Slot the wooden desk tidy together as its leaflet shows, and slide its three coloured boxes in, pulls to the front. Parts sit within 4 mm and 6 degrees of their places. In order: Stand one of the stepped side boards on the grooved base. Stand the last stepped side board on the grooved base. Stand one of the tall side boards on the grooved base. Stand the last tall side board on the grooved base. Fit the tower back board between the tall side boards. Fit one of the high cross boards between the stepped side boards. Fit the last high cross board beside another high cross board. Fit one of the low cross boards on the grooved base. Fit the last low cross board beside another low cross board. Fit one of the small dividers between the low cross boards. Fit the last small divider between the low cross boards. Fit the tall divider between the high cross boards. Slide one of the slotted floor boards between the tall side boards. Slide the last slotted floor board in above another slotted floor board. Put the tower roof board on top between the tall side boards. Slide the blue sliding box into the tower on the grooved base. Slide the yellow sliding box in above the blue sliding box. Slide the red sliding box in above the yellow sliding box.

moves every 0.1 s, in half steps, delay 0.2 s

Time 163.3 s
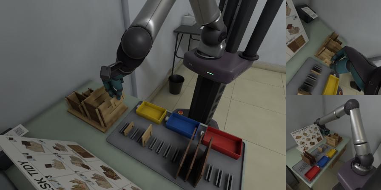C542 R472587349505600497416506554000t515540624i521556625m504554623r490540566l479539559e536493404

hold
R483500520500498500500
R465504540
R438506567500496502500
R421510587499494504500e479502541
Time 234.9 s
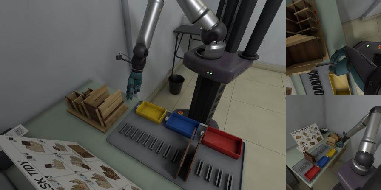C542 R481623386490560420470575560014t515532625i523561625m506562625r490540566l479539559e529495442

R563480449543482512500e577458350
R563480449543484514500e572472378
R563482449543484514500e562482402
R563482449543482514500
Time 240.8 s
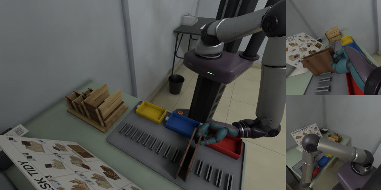C542 R550623318426540446437486577000t517548620i521563626m503562626r490540566l479539559e591527348

R500472502516500491500e491462518
R501456504527500482500
R501448506533500479500
R501444504538500476500
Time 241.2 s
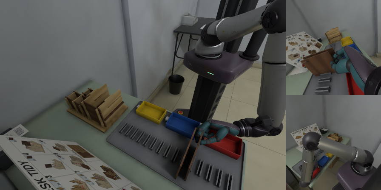C542 R550620318427547450437482575000t517548620i521562626m503562626r490540566l479539559e590522350

R501446504540500476500
R503448504540500474500
R503450504538500474500
R501452504538500476500
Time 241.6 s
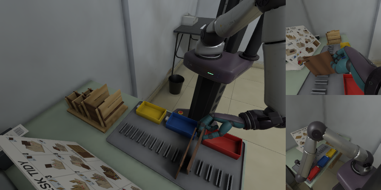C542 R550614319434564460434476571000t517548620i521563626m503562626r490540566l479539559e585513355

R500454502540500476500
R498458500540500476500
R497462496540500476500
R495466493540500476500
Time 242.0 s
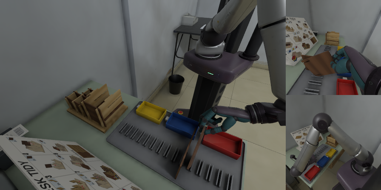C542 R551607320444580477430471565000t517548620i521563626m503562626r490540566l479539559e579505362

R492470491540500474500
R489474488540500474500
R489478484540500474500
R486480480538500476500
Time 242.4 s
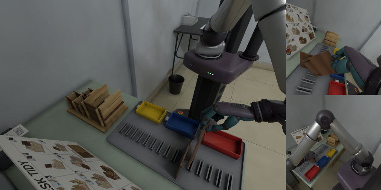C542 R550601319458591499425467557000t517548620i521563626m503561625r490540566l479539559e573502365

R485480474538500476500
R480474471538500476500
R478468470536500477500
R480462473529500482500
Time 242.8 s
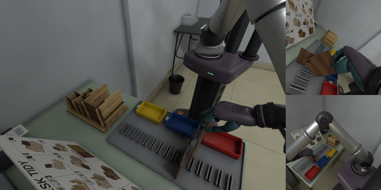C542 R548598315472594520420465550000t517548620i521563626m503561625r490540566l479539559e569506362

R486462480520500488500
R492472489511500494500
hold
hold
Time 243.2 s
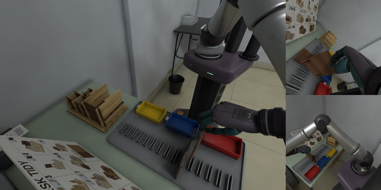C542 R546593312480592533417466545000t517548620i521563626m503561625r490540566l479539559e567510360

hold
hold
R500474502e513486506
R500444502e527470515
R500406502e530456527
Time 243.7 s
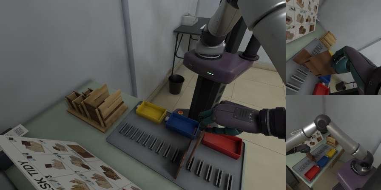C542 R545592312480592534417466545000t517548620i521563626m503561625r490540566l479539559e567509360

R501380504e534450536
R499364506500500498500e533448542
R495364515497502496500e524448548
R479394537489510488500e500444561
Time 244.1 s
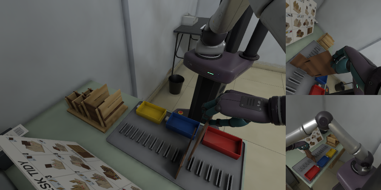C542 R545577311480592533417466545000t517548620i521563626m503561625r490540566l479539559e572501366

R461436563482518481500
R447476584477526474500
R442502591474528471500
R443514595471528469500
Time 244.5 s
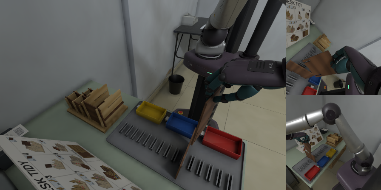C542 R542562317489595528418475552000t517548620i521563626m503561625r490540566l479539559e571491377

R443520593472528471500
R443522595472528471500
R443524595472528471500
R441524595471528469500
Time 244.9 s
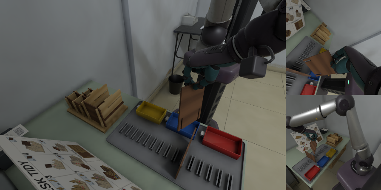C542 R533564332509599513425498566000t517548620i521563626m503561625r490540566l479539559e565483393

R441524595471528469500
R441524595471528469500
R445524594472528471500
R450522585474526472500e478492563
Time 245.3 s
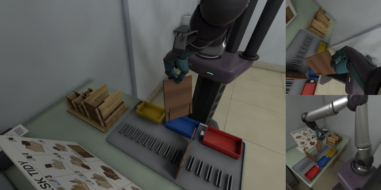C542 R524569346527596494438522576000t517548620i521563626m503561625r490540566l479539559e564479406

R456520576477522476500e461498569
R459518571480520480500e448504576
R459518571478520484500e450506585
R458518578475522487500e457508594
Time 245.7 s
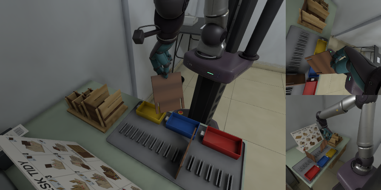C542 R517572359539589476454541579000t517548620i521563626m503561625r490540566l479539559e559478417

R457520582470524492500e473508603
R456520586465526499500e491506610
R454522589462528505500e506508611
R455522590463530509500e514510611
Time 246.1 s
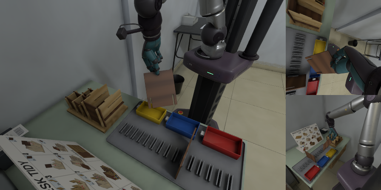C542 R510576370541581459467555577000t517548620i521563626m503561625r490540566l479539559e554479433

R455524590463530509500e516516611
R455524590461530510500e516524611
R457526590461530510500e513534618
R456526588461530508500e511548628
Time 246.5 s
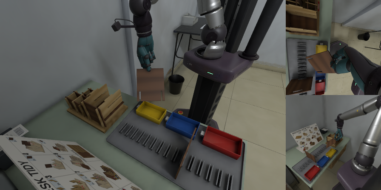C542 R502579383529572437477570568000t518548620i521563626m503560625r490540566l479539559e556482451

R458526588461530508500e507566641
R456526586461528508500e511584649
R458528586461528508500e515602650
R457528584461530508500e523618646
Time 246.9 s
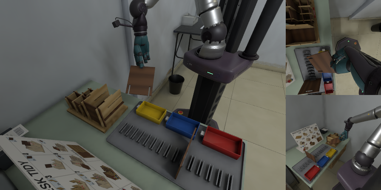C542 R494583397514556419484582554000t518548620i521563626m503560625r490540566l479539559e557491473

R457528584460530506500e529632639
R457528582462530505500e535640626
R457538580462528505500e533626597
R459558573464526505500e525592562
